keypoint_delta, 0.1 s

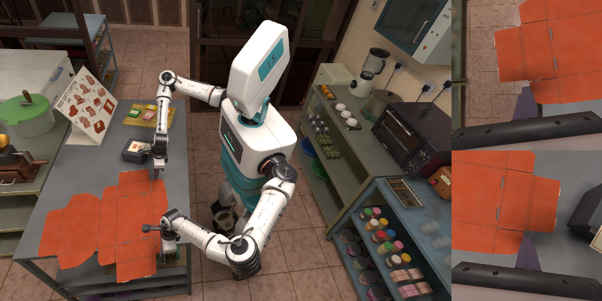R -268 1059 813, -19 98 -4, -26 -1 96, 0. L -161 1058 419, -20 98 -7, -27 1 96, 0. Base. Camera 1073, 7 71 70, 100 -9 0

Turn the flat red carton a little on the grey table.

R482498499501500488494500495 L520500512499500499502500500 B500500500
